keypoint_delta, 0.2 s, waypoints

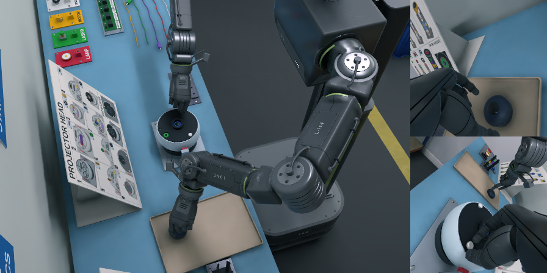R -74 1091 829, -18 98 -3, 12 -1 -99, 5, tips 13 27 105, 13 52 106, 6 37 58, -9 35 51, -18 34 46. L -72 1148 473, 0 100 0, 39 0 92, 41, tips 12 -3 105, 13 -76 105, 5 -37 62, -8 -33 56, -18 -33 50. Base. Camera 1202, 0 83 55, 100 0 0

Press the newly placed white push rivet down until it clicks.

R494493498508499521509503512t500498500i500502500m500500502r500500502l500500501 L500500500502500504498500496t500500500i500500500m500500500r500500500l500500500 B500500500
